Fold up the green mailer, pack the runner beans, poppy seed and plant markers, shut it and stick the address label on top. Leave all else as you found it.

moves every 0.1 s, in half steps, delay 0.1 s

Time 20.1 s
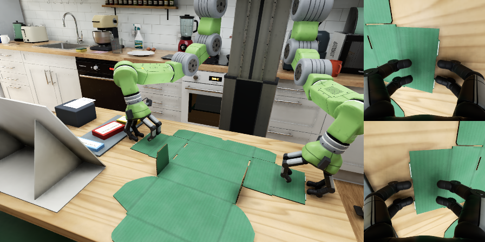C525 R469607435527595486585470457046t518469631i518531630m482531630r482469631e505548500 L585607376474596513585530457046t518532631i518469630m482469630r482531631e614541444

R512496497502500505500 L489498510499500497500
R511492496503500508500t500503499 L490494509498500495500t500496499
R510486498505500509500t500505498r500503499 L491488507495500491500t500495499r500496499
R513482499506500511500t500507498r500505498 L490482509494500489500t500493498
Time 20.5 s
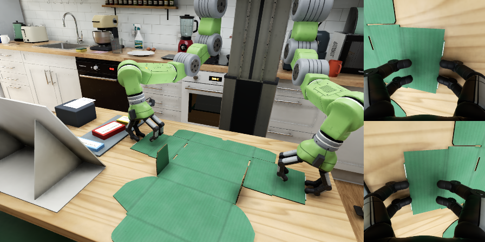C525 R470606434523597488586474456050t518464632i518531630m482531630r482466632e507548500 L583606377477597512586526457050t518535632i518469630m482469630r482535632e613541446

R516480498507500514500 L489480510493500486500r500494498
R518480495508500517500t500508498r500506499 L485480513492500483500t500492498
R521480492510500517500t500509497r500507498 L483480514493500482500t500491498r500493498
R524480491509500519500t500510497 L478480515491500481500r500492498
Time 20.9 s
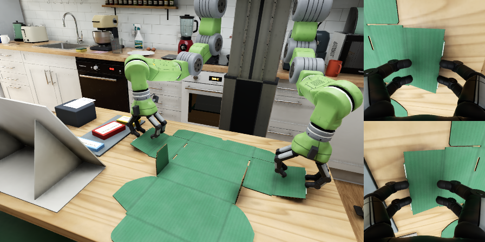C525 R471602434511599494589487455050t518465631i518531630m482531630r482466631e510547500 L582602378488599505588513455050t518535631i518469630m482469630r482534631e610541449

R528482490511500520500r500508498 L476484516492500479500t500490497
R531486489511500520500t500511497 L473486517492500479500t500489497r500491497
R532490488510500517500t500511498r500508499 L471490516491500481500
R515504496504500502500t500511498r500508499 L487504510499500497500t500489497r500491498
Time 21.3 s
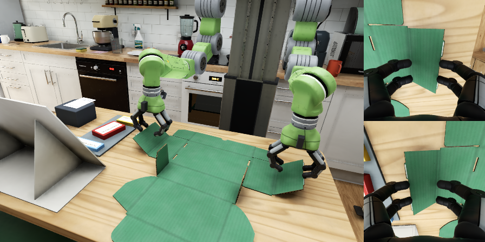C525 R474597433494600502589506455049t518466630i518531630m482531630r482467630e515545498 L580597379505600497589494455049t518534631i518469630m482469630r482533631e606539452

R490522509493500482500 L512522498512500518500
R473530517489500471500t500509498 L529528489517500527500
R469524521487500470500r500505500 L535524489514500528500t500492499r500494500
R497508538490502478500t500507499 L532508521510500522500
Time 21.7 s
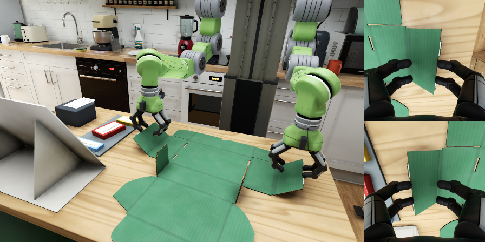C525 R472599434501600499590499455044t518471630i518531630m482531630r482472629e512546498 L582599378499600501589501455043t518529629i518469630m482469630r482528629e608539450

R533492560493502486500t500503500r500498501 L528492560507500514500t500497500r500502501
R553484573493500491500t500495502r500495501 L525484587504500511500t500505501r500505501
R560486572495500491500t500492502r500495501e522508534 L520486594504500511500t500507502r500506501e522498575
R567502551495500491500 L500502585505500509500t500507501r500504501
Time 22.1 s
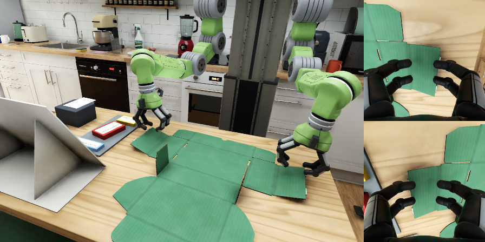C525 R476599444514599493588485455039t518476629i518531630m482531630r482473630e516548509 L587599388486599507588515455039t518524629i518469630m482469630r482527630e614542459

R574520526495500491500 L474518574506500507500
R579532508500500491500r500499500 L458530567506500507500
R576530500499500493500t500499500 L454532561506500507500
R552520501498500495500 L468522543
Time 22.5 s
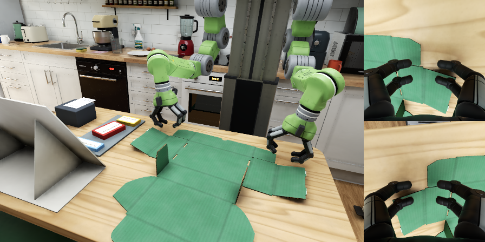C525 R493601451519598490587478456045t518470631i518531630m482531630r482470630e525553519 L583601405480598509587522456046t518531630i518469630m482469630r482531630e617544473

R523506503
R505500504
hold
hold
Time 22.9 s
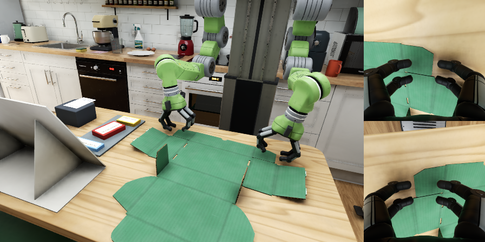C525 R500604451521597489586476456046t518469631i518531630m482531630r482469630e528554522 L579604411479597511587524456046t518531630i518469630m482469630r482531630e618545477

hold
hold
R499500502 L501500503
hold
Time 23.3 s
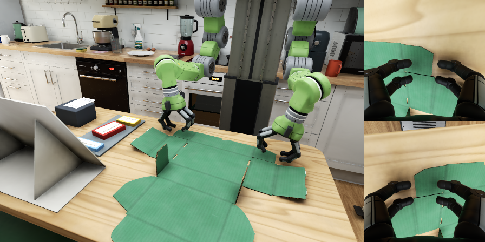C525 R499604451522597489586476456046t518469631i518531630m482531630r482469630e527554522 L579604410479597511587524456046t518531630i518469630m482469630r482531630e618545477

hold
R502500501
hold
R502502501 L499504502
R506512502 L498512506
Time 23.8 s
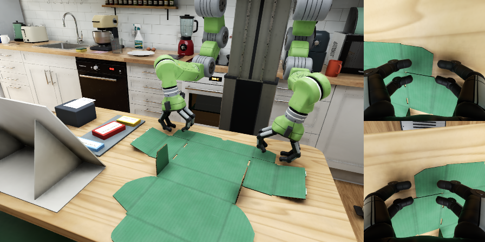C525 R499605451522597489586476456046t518469631i518531630m482531630r482469630e527555522 L579605410479597511587524456046t518531630i518469630m482469630r482531630e618545477

R509520504 L496518509
R507516503 L498516506
R507510499 L494510504
R514504493 L485506509
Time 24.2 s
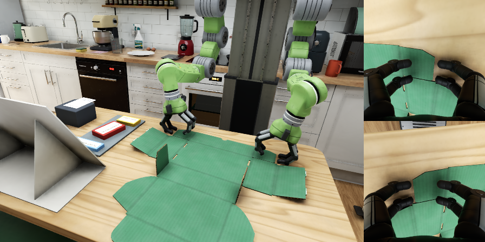C525 R501608451522597489586476456046t518469630i518531630m482531630r482469630e528556523 L578608411479597511587524456046t518531630i518469630m482469630r482530630e618547477

R521502492500500500500 L482504512t500500501
R515498496501500503500 L487498510499500497500
R511494496502500505500 L490496509498500495500
R510490498504500506500t500505500 L491490507499500493500t500496500
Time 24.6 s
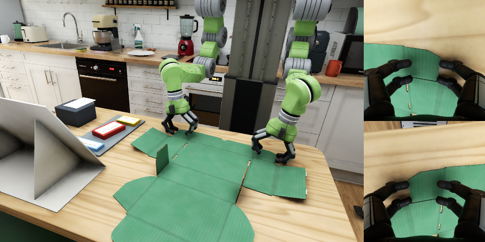C525 R503608450519598490587479456050t518465631i518531630m482531630r482466631e528556523 L576607413481598509587521456050t518535631i518469630m482469630r482534631e617547478

R510484498505500509500t500507499r500505499 L492486508497500492500t500494499r500495499
R512482498506500511500r500506499 L492482509494500489500t500492498r500494499
R514480497506500511500t500509498r500507499 L489480510494500489500r500493499
R518478495507500514500t500510497 L484478511493500486500t500491497r500492498
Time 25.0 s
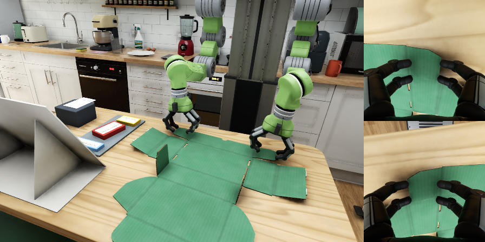C525 R503604449510599494589488455051t518464632i518531630m482531630r482465632e529555522 L575604413489599505589512455051t518536632i518469630m482469630r482535632e617546478

R521480492508500517500t500511497r500508498 L482480512494500484500t500490497r500491498
R526480491508500517500t500512496r500509497 L477480514492500483500t500489497
R528482490509500515500r500510497 L474484515492500483500t500488497r500490498
R529488489509500515500t500513496 L473488517494500484500t500487496r500489497
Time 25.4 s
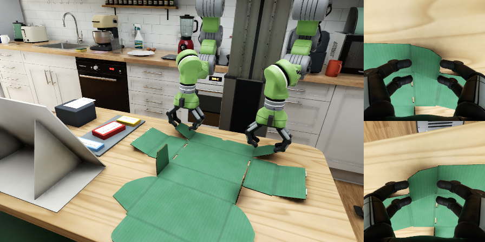C525 R506599448496600501589503455050t518465631i518531630m482531630r482466631e529552520 L573599414503600498589497455050t518536632i518469630m482469630r482535631e616544478

R521490492r500510498 L482488512498500490500
R499484502497502488500t500513497 L504484502508502508500t500487496r500489497
R475494513490502474500e496498505 L528496495514500523500t500490498r500492499e517510507
R454528519486500472500t500504499r500500501 L552528496515500531500t500496500r500498501
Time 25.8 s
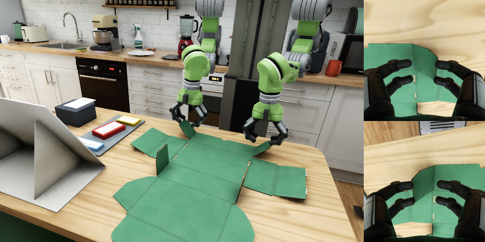C525 R507595448497600502589503455039t518476628i518531630m482531630r482475629e529550519 L573595415504600498589496454039t518524628i518469630m482469630r482525628e614541477

R457550518483500473500t500494502r500495502 L551550503513500530500t500506502r500505502
R483554508485500474500t500492503r500494502 L525554507512500527500t500508502r500507501
R513542495489500480500t500493502 L491542511510500522500t500507502r500505501
R542518479494500489500 L458520521
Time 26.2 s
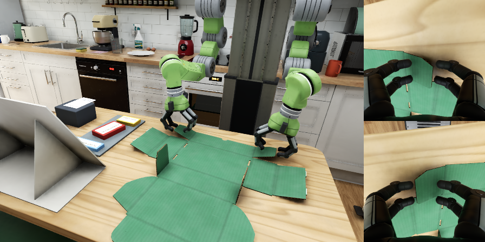C525 R501605450517598491588481456043t518472630i518531630m482531630r482471631e528555521 L579605415483598509587520455043t518529630i518469630m482469630r482529630e619547481

R555494474 L444494528
R549470478r500499500 L451468527r500501500
R545456482 L459456524
R550462480 L456462527
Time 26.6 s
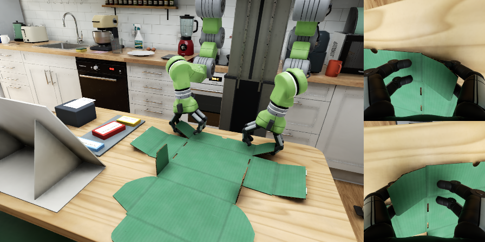C525 R511603444520597490587477456046t518469630i518531630m482531630r482469631e528556521 L568603420481598510587522456046t518531631i518469630m482469630r482531631e618548481

R554478476 L449478528501500503500
R555500474499500497500 L447502527503500503500
R549520478r500502499 L452520525503500503500r500497500
R533532484499500497500 L465532520r500498500
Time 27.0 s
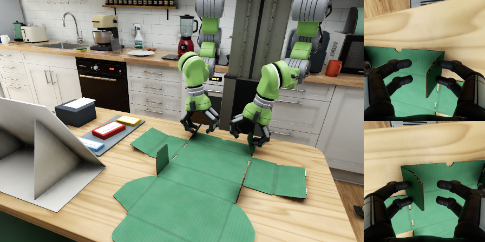C525 R523600439521597490587477456047t518468631i518531630m482531630r482468631e529555518 L558600426480597511587523456047t518532631i518469630m482469630r482532631e617548480

R521534492t500502500r500501500 L480534511
R510528498t500501500 L491528507
R502510501t500500501 L498510504
R498486504498500499500 L506486501
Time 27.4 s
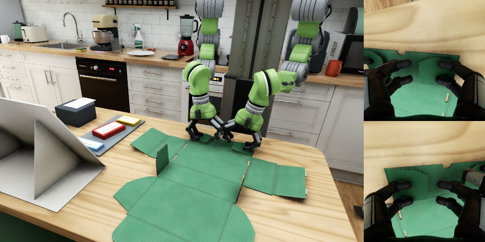C525 R527606437521597490587476456045t518470630i518531630m482531630r482470630e529558517 L553606428479597511587524456046t518531630i518469630m482469630r482531630e616551480

R492460508 L511460496
R485428509500500504500t500499500e498492499 L516430494497500497500e499468497
R474418515505500509500 L526418490495500491500r500500501
R455432524508500512500 L546434481495500487500
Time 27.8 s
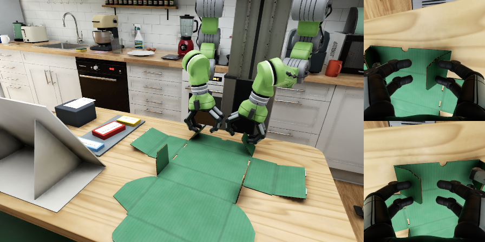C525 R524595438519598489587478456046t518469631i518531630m482531630r482469631e529557517 L556595427480598510587522456046t518531631i518469630m482469630r482530630e616548480

R451458527508500512500 L552458477495500487500
R471482516505500509500 L530480487r500501499
R491494505
L502500501499500497500
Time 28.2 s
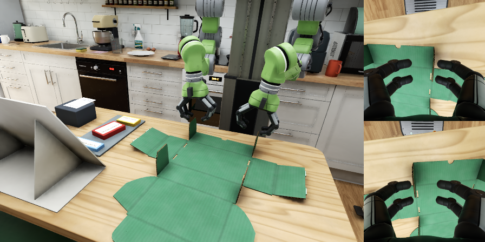C525 R516588442513599493588486455046t518469631i518531630m482531630r482469631e528551517 L564588423487599507588515455046t518531631i518469630m482469630r482531631e616542480

L502498501
hold
hold
hold
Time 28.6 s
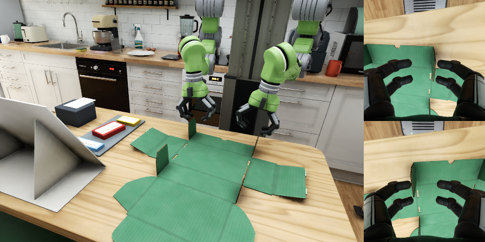C525 R516588442512599493588486455046t518469631i518531630m482531630r482469631e528551516 L564588423487599506588514455046t518531631i518469630m482469630r482531630e616542480

hold
R501500503 L501500503
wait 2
R508512466505500509500 L500502474495500491500t500497500i500501500m500501500r500499500
R513526429508500517500 L501504448492500483500t500491500i500507500m500507500r500493500
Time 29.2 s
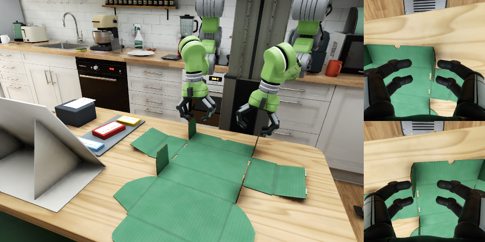C525 R516588441511599494588487455046t518469631i518531630m482531630r482469631e528551516 L564588422488599506588513455046t518531631i518469630m482469630r482531630e616542480

R513532414508500517500 L500508445492500483500t500488500i500512500m500512500r500488500
R511534415505500513500 L500512459493500486500i500511500m500511500r500489500
R509538419501500507500 L500512480t500499498i500505498m500505498r500495498
R507538423 L501512498t500505500i500501500m500501500r500499500
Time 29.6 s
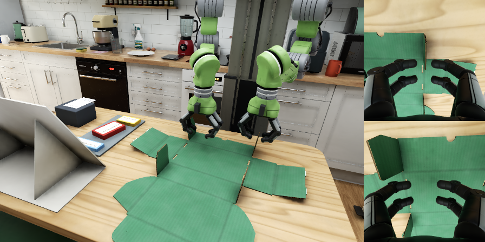C525 R518596423501600501589500455046t518469631i518531630m482531630r482469631e528551499 L564590411500600501589501455023t518519631i518480630m482480630r482520630e611541472

R506536426 L502514505t500501501i500502501m500502501r500498501
R506538431 L502514505t500497501
R504550456 L501522503t500496498i500505498m500505498r500495498
R500558485 L500526500t500490495i500515493m500515493r500485493
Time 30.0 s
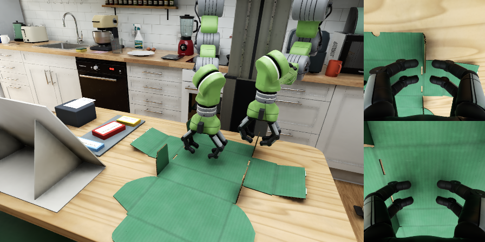C525 R520605407500600501589500455046t518469631i518531630m482531630r482469631e527549484 L564594412500600500589500455022t518520631i518482631m482482631r482518631e611542472

R500538500 L499516502t500499499i500503499m500503499r500498499
R499520506r500499501 Lt500501502i500495503m500495503r500504503
R499520506500500500500t500500501i500501502 Lr500508504
Rm500501502r500499502 Li500495502m500495502
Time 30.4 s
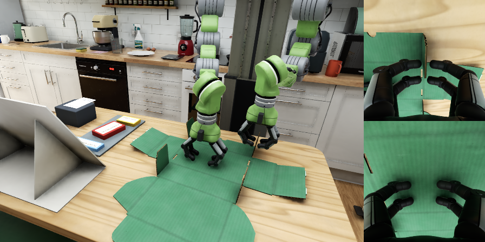C525 R520609406500600499589500455045t518469630i518530629m482530629r482470629e527550482 L564597412500600500589500455016t518517630i518485630m482485630r482515630e611544472

Rr500498502
Rt500500502
Rm500502502 L499500497
Rt500501502i500502503r500498503
Rm500502502 L499500497
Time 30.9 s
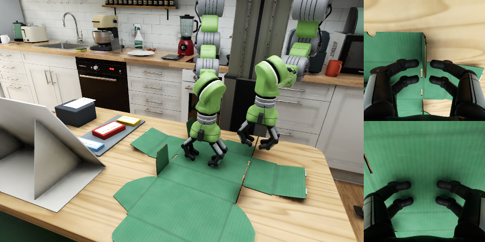C525 R520609406500600499589500455045t518469630i518530629m482530630r482470630e527550483 L564597412500600500589500455019t518518631i518482631m482482631r482518630e611544472

Rt500501502i500503503m500503503
hold
Ri500503503
Rr500497503 Lt500494500i500505500m500505500r500495500
Rm500503502
Rr500496503 Li500505500m500505500r500495500
Rt500500502i500504503 Lt500497500i500505500m500505500r500495500
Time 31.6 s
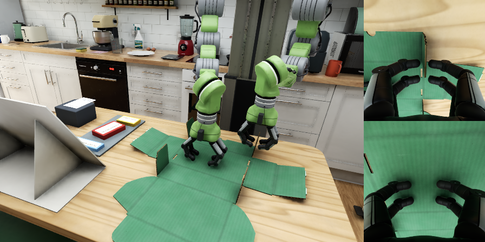C525 R520609406500600499589500455045t518469631i518530630m482530631r482470630e527550483 L564597412500600500589500455011t518513631i518485631m482485631r482515631e610544472

Rm500504502 Li500505500m500505500r500495500
Lt500497500i500505500m500505500r500495500
Rr500495502 Lt500497500i500505500m500505500r500495500
Lt500496500i500505500m500505500r500495500
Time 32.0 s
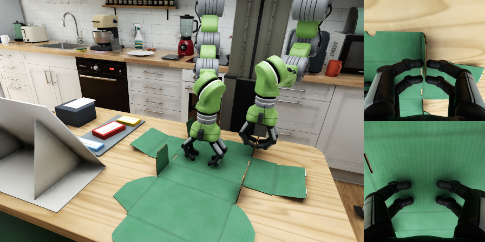C525 R520609406500600499589500455045t518469631i518530630m482530631r482470631e527550483 L564597412500600500589500455003t518510631i518491631m482491631r482509631e610544472

L497500497t500498498i500505497m500504497r500496497
Ri500505503m500505502 L497498492t500492493i500514489m500513490r500487490
Rr500494502 L493496486t500486488i500522481m500521482r500479482
L489494480t500484488i500524480m500523481r500477482
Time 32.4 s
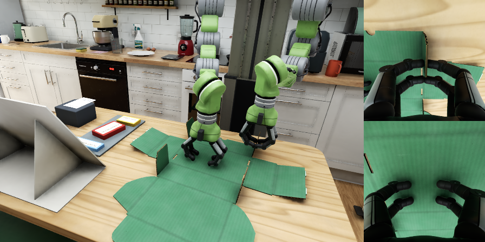C525 R520609406500600499589500455045t518469631i518530630m482530631r482470630e527550482 L564597411500600500589500455000t518508630i518493631m482494630r482506629e610544471

L486494472i500525480m500523482r500477483
L483496464
R500522511i500504503 L477504457
Rt500498501 L474514454
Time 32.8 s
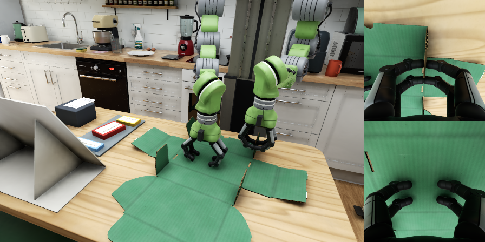C525 R520609405500600499589499455045t518470631i518532631m482532631r482468631e527550482 L561596406500600501589501455000t518507629i518493630m482495629r482505629e607543466

Rm500502501r500497502 L476524455498500499500
L477534462
Rt500497501 L482538471
Rm500501501r500498502 L487538479
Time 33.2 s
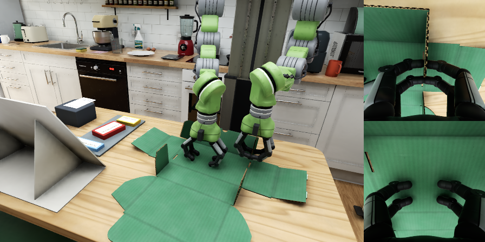C525 R520609405500600498589499455045t518470631i518532631m482532631r482468631e527550482 L556600396501600501589500454000t518507629i518493631m482495629r482505629e601543458

L491528490
Ri500503503
Rr500499502 L497508501
Rt500497501m500500501
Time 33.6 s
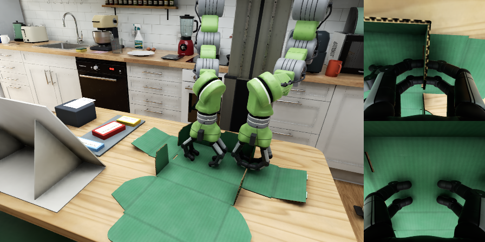C525 R520609405500600498589499455046t518469631i518532631m482532631r482468631e527550482 L555604393500600501589500454000t518507629i518493631m482495629r482505629e599544455

Ri500503502m500500501 Lt500485491i500526479m500524482
Rm500499500 Lt500498500i500514492m500509500r500492501
Ri500502502r500500502 Lt499525513i500489504m500493506r500507506
Lt500524511i500487506m500491506r500509506
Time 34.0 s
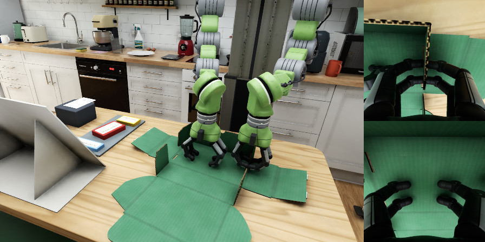C525 R520609405500600498589499455047t518468631i518532631m482532631r482468631e527550482 L554605393500600501589500454000t518507629i518493631m482495631r482505630e599544455

Lt500526509i500487507m500491506r500510506
Lt501509502i500489505m500493505
Rt500499501m500499500r500501502 Lt501493500i500496504m500495504r500505504
Lt500486499i500499503m500495504r500505504
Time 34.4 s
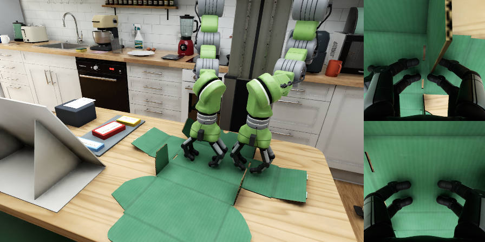C525 R520609405500600499589499455047t518468631i518532631m482532631r482468631e527550483 L554605393500600500589500455038t518536642i518481637m482485639r482515638e599544456

Rm500498500 Lt500486499i500501503m500495504
Lt500494501i500500503m500495504r500504504
Ri500501503 Lt500505505i500499503m500495503r500505503
Lt500506505i500498503m500495503r500505503
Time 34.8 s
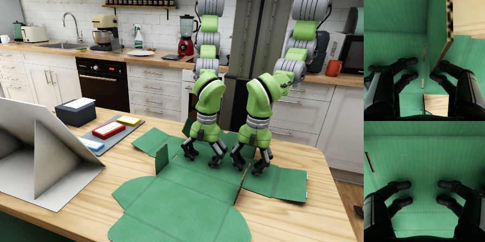C525 R520609405500600499589499455047t518469631i518532630m482531631r482468631e527550483 L554605393500600500589500455025t518520641i518479641m482479644r482520643e599544456

Ri500500502r500501501 Li500497503m500494503r500505503
Lt500504503i500496503m500493503
Rr500502501 L499500497t500505503m500492503r500504502
Rt500498502 L490480472500502500500t501505502m500491502r500505502
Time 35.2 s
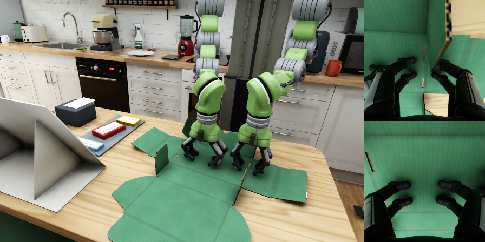C525 R520609405500600499589499455047t518469631i518532630m482530631r482468631e527550482 L554605393500600500589500455034t518525646i518475645m482475646r482525646e599544456

Ri500499503 L478454440500504500500t501505501m500492502r500502501
Rt500499502 L467448420500504500500t500500499m500500499r500499499
Ri500499502m500501499e501488507 L461458413t500497498m500505498r500498499e475474457
Rm500501499 L458476412500502500500m500506498
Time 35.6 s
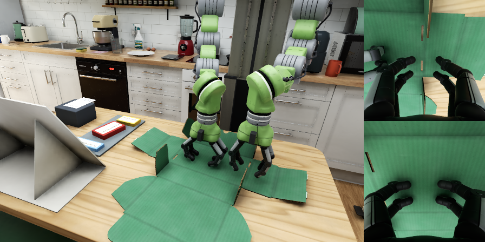C525 R520609405500600499589499455047t518469631i518532631m482530631r482469631e527550482 L550597382500600500588500453040t519530648i518474646m482468648r482528648e593538445

Rm500501500e499502506 L453490412t500498499e448420410
L468496443r500499500
Ri500498502 L487496479m500501500
hold
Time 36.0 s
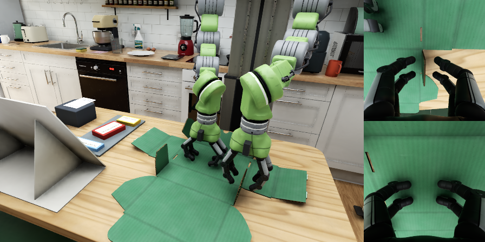C525 R520609405500600499589500455047t518469631i518532631m482531630r482469631e527548483 L541594365501600501588500452037t519527646i518474646m482473646r482527647e583525429

Rt500500501
hold
hold
L499502502
